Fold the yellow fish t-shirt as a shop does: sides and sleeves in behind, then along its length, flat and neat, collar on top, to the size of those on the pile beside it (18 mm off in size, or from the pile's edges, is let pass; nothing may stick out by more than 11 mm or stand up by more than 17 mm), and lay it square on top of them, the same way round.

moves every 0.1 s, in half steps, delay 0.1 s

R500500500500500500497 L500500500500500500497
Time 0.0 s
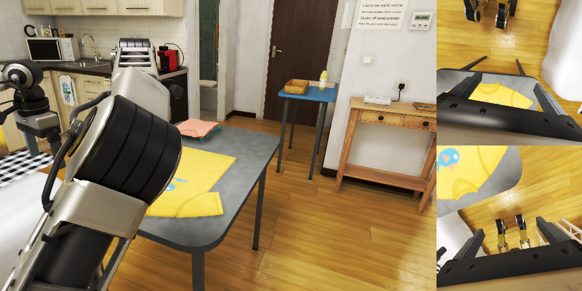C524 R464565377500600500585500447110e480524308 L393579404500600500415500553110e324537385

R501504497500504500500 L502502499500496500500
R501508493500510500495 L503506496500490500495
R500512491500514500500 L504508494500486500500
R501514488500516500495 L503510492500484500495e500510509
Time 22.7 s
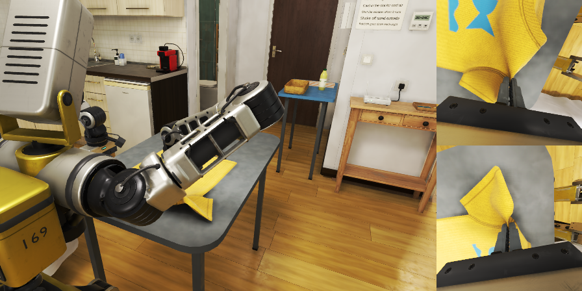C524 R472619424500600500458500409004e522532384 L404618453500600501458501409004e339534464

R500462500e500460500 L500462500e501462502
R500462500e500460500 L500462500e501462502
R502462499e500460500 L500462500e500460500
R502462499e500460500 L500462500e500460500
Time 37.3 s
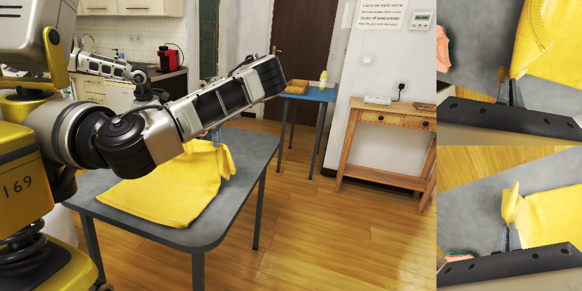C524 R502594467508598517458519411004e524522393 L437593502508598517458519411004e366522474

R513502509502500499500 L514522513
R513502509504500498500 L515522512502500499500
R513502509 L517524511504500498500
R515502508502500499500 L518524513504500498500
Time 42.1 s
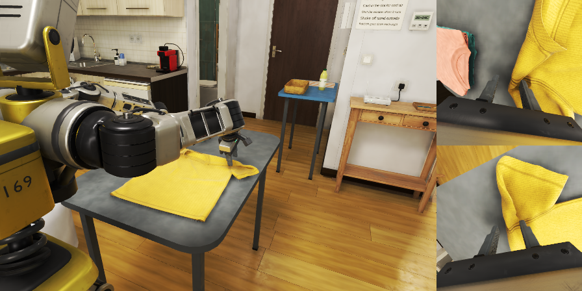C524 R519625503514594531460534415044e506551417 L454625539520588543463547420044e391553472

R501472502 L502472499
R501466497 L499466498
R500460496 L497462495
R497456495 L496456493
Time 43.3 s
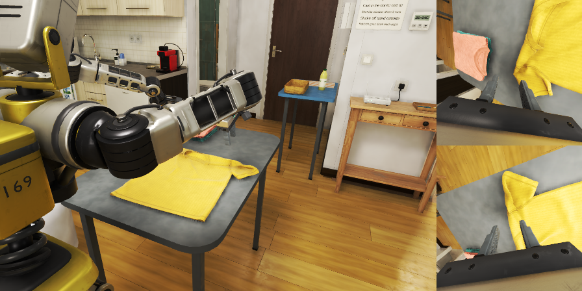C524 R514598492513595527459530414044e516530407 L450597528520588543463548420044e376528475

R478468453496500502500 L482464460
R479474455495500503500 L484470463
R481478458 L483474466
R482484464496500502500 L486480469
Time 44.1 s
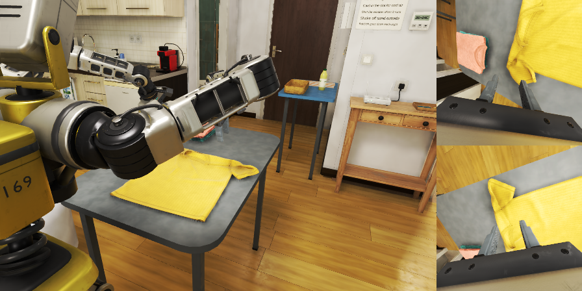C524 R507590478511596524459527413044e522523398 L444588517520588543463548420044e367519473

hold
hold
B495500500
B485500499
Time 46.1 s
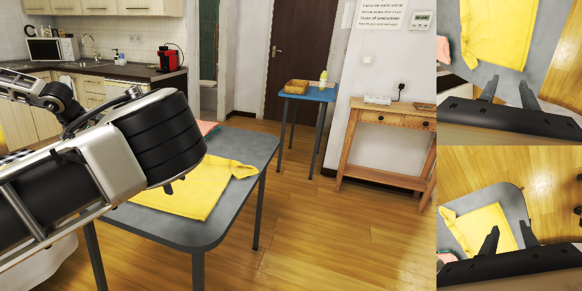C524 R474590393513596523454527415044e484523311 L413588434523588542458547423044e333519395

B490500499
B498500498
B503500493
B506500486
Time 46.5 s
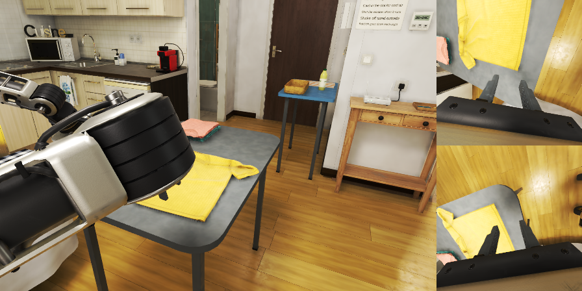C524 R474590390513596523453526416044e483523308 L413588432523588541457547423044e334519394

B508500478
L502500499 B511500471
B513499464
R502500499 B516499457
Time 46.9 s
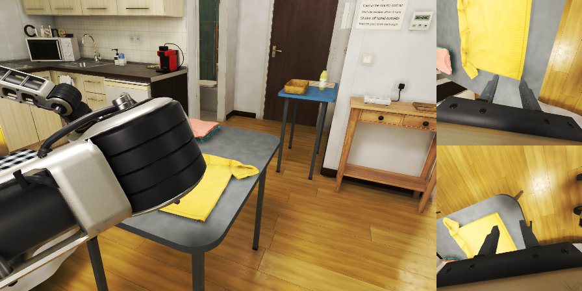C524 R485590385515596522446526420044e487523302 L428588432527588539451547427044e345519400

L502500499 B518499451
B521499446
R500502500 B523499441
L502502499 B525499435
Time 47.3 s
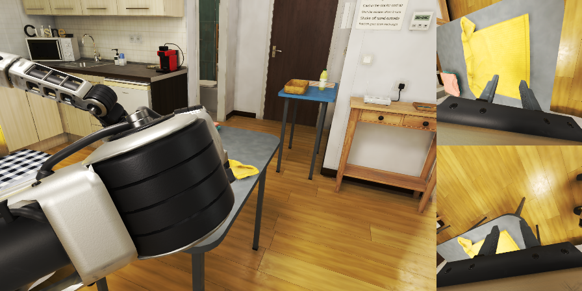C524 R504590372518596519434526430044e493523290 L456588427532588534440547436044e369519410

B526498430
R501500497 L502500499 B527498427
B529498424
B530498421
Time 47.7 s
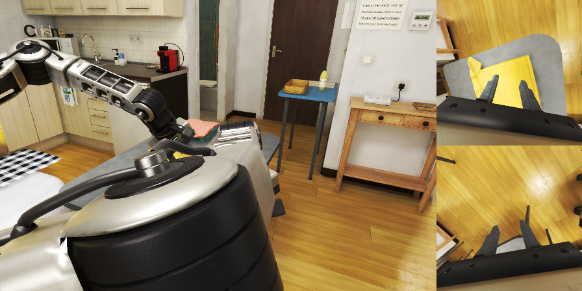C524 R526590349522596515420526446044e497523272 L491588414539588526427547451044e403519416

B531498419
B531497417
B532497416
B532498417
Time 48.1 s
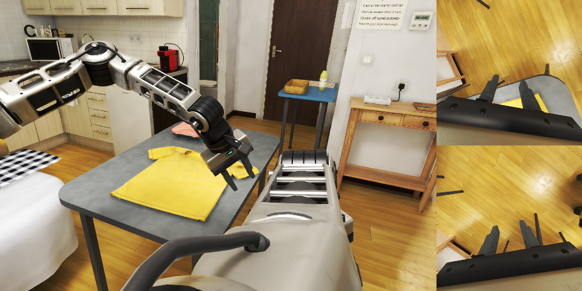C524 R545590318525596509409526468044e497523251 L527588390544588516417547470044e442519414

B532498417
B531498418
B530497420
B529498422
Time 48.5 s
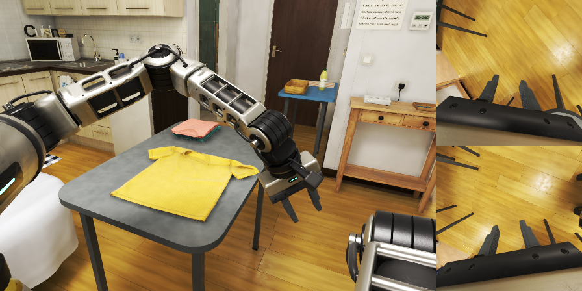C524 R555591285526596503404526491044e493523231 L556588359547588504412547492044e479519403

B528498425
B527498429
B526498433
B524499438
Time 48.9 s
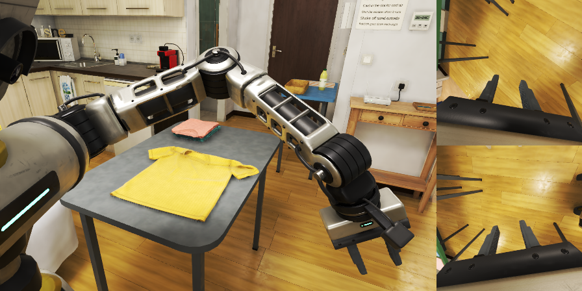C524 R557591250526596496405526515044e484523215 L576588322547588493413547513044e509519386

B522499443
B519499449
R501500502 B517499454
B515500461
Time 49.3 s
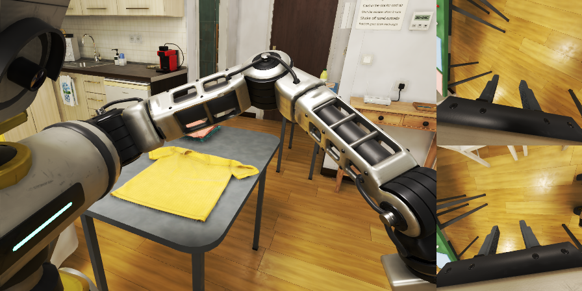C524 R554591231525596493408526528044e476523205 L582588299545588487415547525044e527519369

L499500503 B513500468
B510500475
B507500481
B504500488
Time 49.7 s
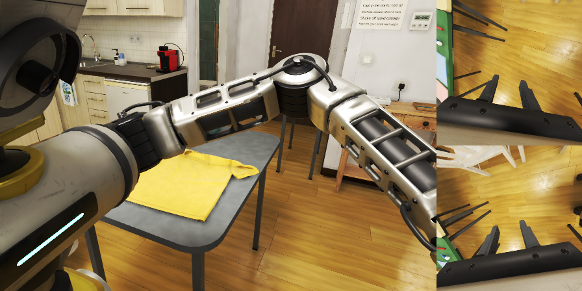C524 R551591220525596491410526535044e472523200 L585588286544588483418547532044e536519360

R501498502 L501498502
B503500503
L501500502 B508500509
B514500513
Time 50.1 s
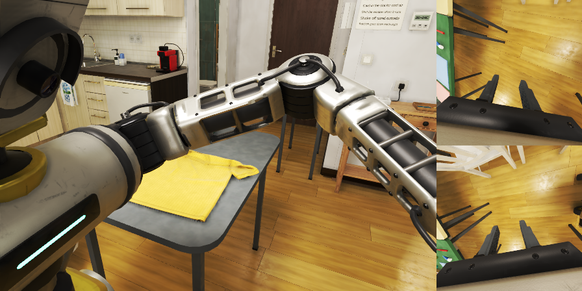C524 R553590220525596491410527535044e474523200 L587588286544588483418548531044e538519360

B520500518
B526501523
R501502502 L501500502 B531501528
R504502503 B536501532
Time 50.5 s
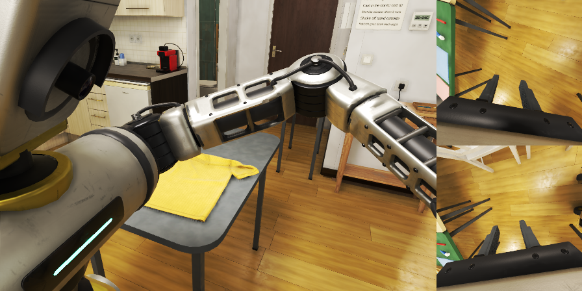C524 R569590225525596492408526529044e491523199 L598588293545588486416547526044e544519363

B541501537
B545502541
B549502545
B553502549
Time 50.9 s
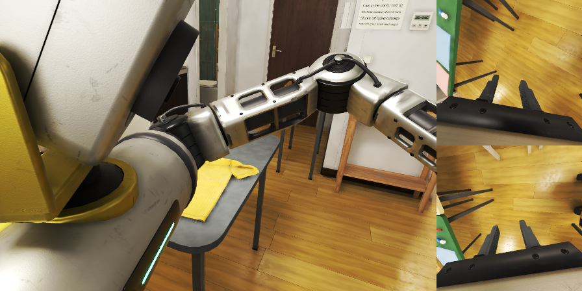C524 R598590236526596495405526517044e524523201 L618588307547588492413547515044e555519371

L501502502 B557503553
L501502502 B561503556
R501500502 L501502502500498500500 B564503558
R501500502 L500500500 B566504561
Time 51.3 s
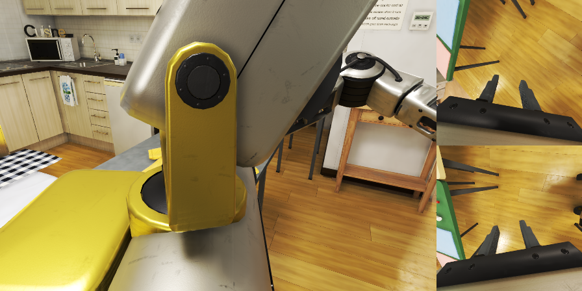C524 R633590257526596500404526501044e566523210 L641588331547588500412547500044e569519382

B568504563
B570504565
B572504566
B573505567
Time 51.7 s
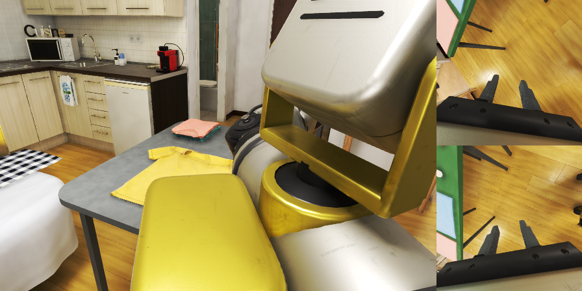C524 R670590289526596505405526482044e613523230 L663588362547588509414547483044e582519399

B574505567
R498500501500498500500 L499500503 B574505567
B573504567
B572504567
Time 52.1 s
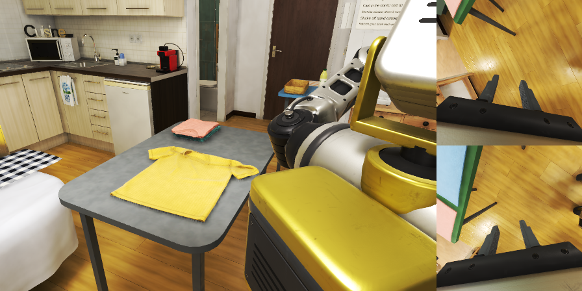C524 R701591329524597510411526462044e657523259 L679588400544588519419547465044e592519419

B571504566
B570504564
B568504562
B566504560
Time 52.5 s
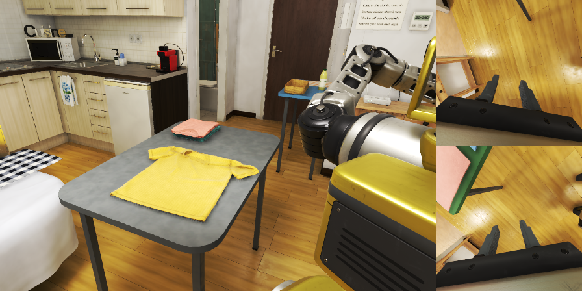C524 R724591378521597515422526444044e693523295 L687588442539588528429547449044e598519439

L500500500 B563504558
B559503555
B556502552
B552502548
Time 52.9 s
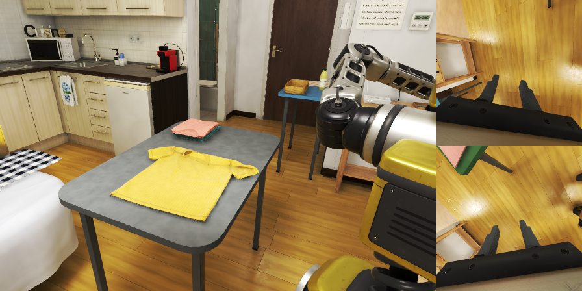C524 R733591412519597518431526433044e717523332 L687588471534588533437547439044e599519458

B548502544
B543502540
L499498498 B539501536
B534501531
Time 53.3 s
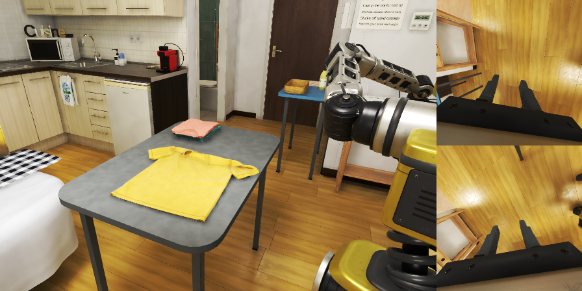C524 R736591443516597520440526425044e731523361 L684588495530588537445547431044e599519471

R502500499 B529501526
L502500499 B523500521
R501498497500502500500 B518500517
B513500512
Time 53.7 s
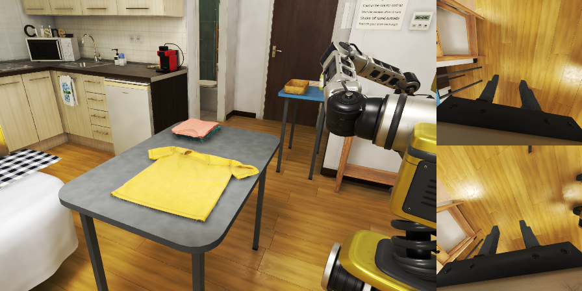C524 R737591459515597521444526421044e737523377 L681588508527588539450547428044e598519478

B507500506
B502500503
L501498497 B501500505
B504500510
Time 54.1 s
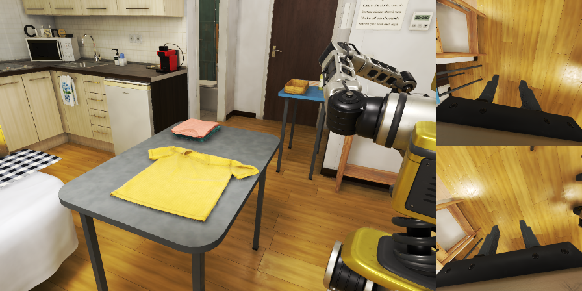C524 R737590463515597522445526420044e738523381 L680588510526588539451547427044e597519479

B507500517
B509500523
L498500501 B510500529
R498500501 B512501535
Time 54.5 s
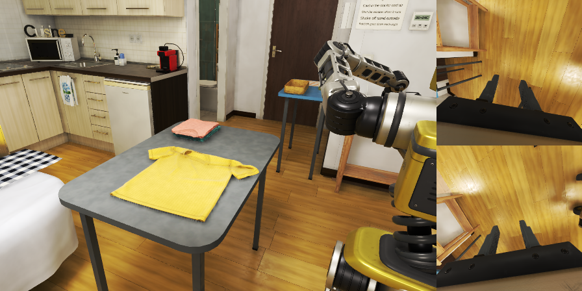C524 R732590473513597522451526417044e739523391 L673588517524588541456547424044e592519481

L498500501 B515501541
B517501546
B518500550
B520501555
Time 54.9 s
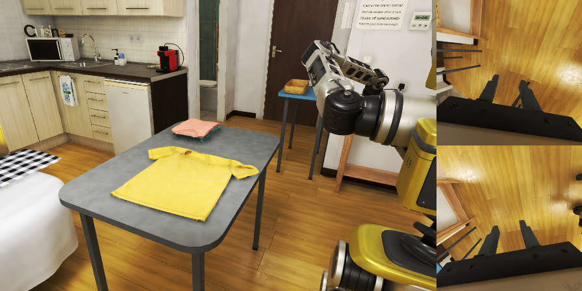C524 R720591494510597524463526411044e738523414 L655588529518588544467547418044e580519482

L497500499 B521501560
B523501564
R498500501 B524501568
B526502571
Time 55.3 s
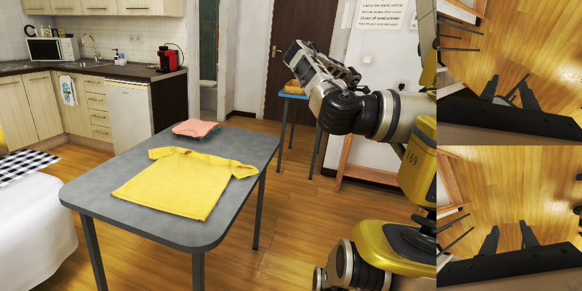C524 R699590519505597525480526405044e732523444 L629588541509588547483547414044e564519480

R498500501 B527502575
B528502578
B528502580
B529502581
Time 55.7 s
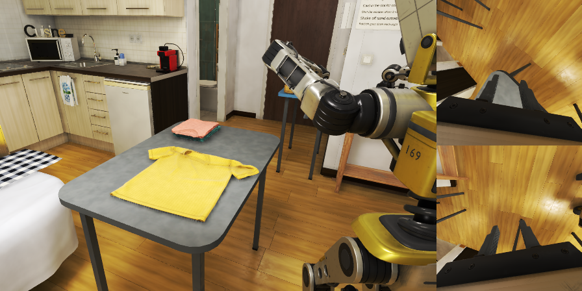C524 R668591544499597526503526403044e717523479 L594588549498588547504547412044e545519475

R498500501500498500500 B530503583
B530503584
B530502585
B530502585
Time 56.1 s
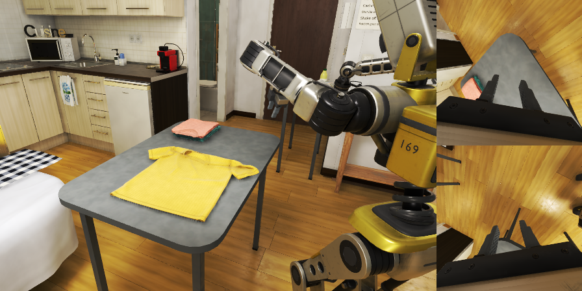C524 R627591562493597525528526408044e692523512 L555588548486588545526547416044e527519464

B530502585
B530502584
B530502583
B529503581
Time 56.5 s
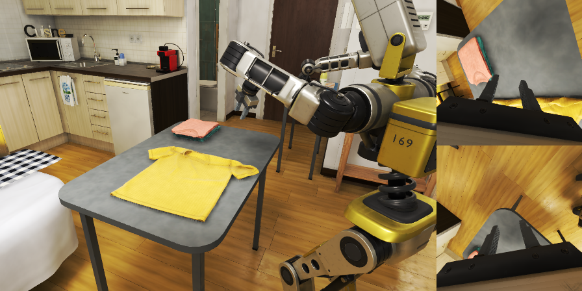C524 R584591569486597522551526418044e660523537 L518588537475588540547547425044e512519449

B528503579
B527502576
R502498499 B527501574
B526501571
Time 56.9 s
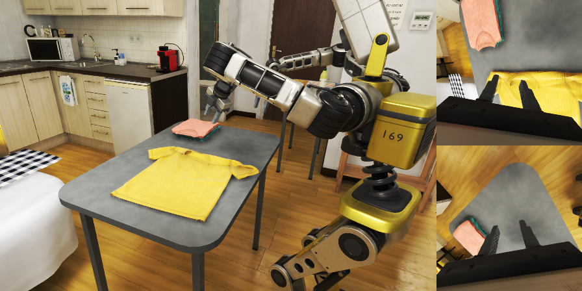C524 R544590566482597518569526432044e625523552 L487588519466588533563547438044e502519432

B524501567
B522502563
R502500499 B521502559
B519501555
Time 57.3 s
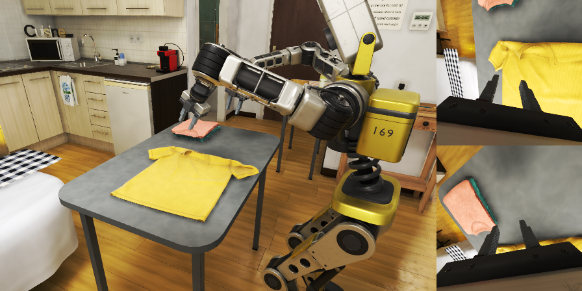C524 R513590556479597514581526447044e594523558 L466588499461588526573547452044e497519416

B518500550
L501500502 B516500544
R501500502 L501500502 B514501539
B512501533
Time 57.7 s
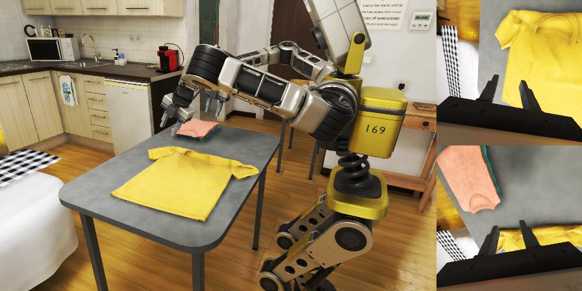C524 R492591546477597511587526458044e572523559 L453588483457588521580547462044e496519405

B510500528
B508500522
R501500502 L501500502 B506500516
R503500501500502500500 L501500502 B503500510
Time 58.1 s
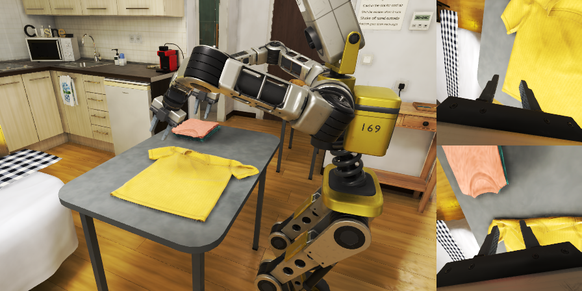C524 R481591539476597510590526465044e561523558 L447588474456588517582547468044e495519399

hold
R501498502 L501498502
hold
hold
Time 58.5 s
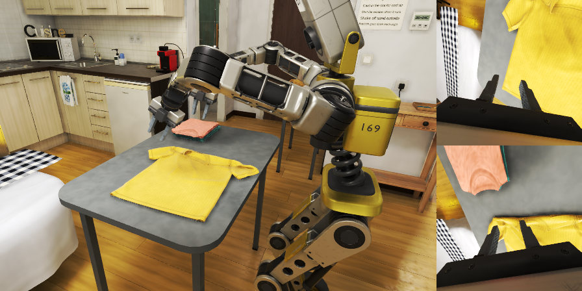C524 R481590539476597510590526464044e560523558 L447588473456588517582547468044e495519399

hold
L500500500500502500500
hold
hold
R500506491499500498504 L504506494498500496500
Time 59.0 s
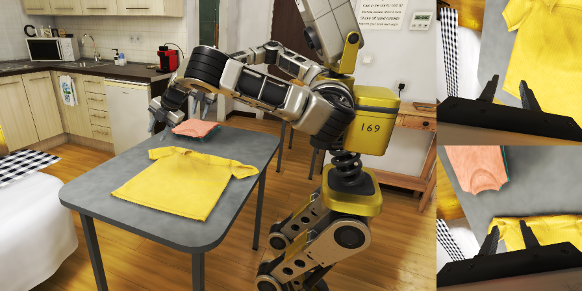C524 R481590539476597510590526464044e560523558 L447588473456588517582547468044e495519399

R502512481498500496509 L507514487497500495504
R501518475497500495500 L510520484497500490500
R501520470497500495507 L513524482496500488503
R500524469499500494500 L514526479496500488500
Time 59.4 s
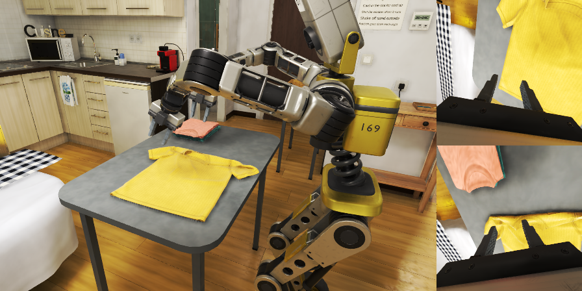C524 R481594533480598508591522464060e557524556 L449593470463592515585540466051e495520397

R501528466498500492508 L517530476494500488503
R501532463495500491500 L517536476492500484500
R501534463495500491509 L517540476494500483504
R501538463497500490500 L517542476494500483500
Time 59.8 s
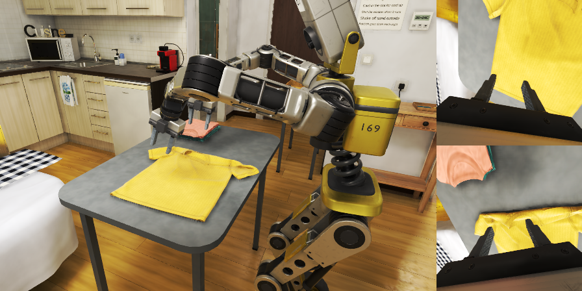C524 R481601526486599506592515463077e552527552 L453599465472595511589530465058e494524395

R501540463497500490509 L519544475493502481504
R502542468495502491500 L517546476493502481500
R502544472495502491508 L518548477493500481504
R502544474495500491500 L517548480493500481500
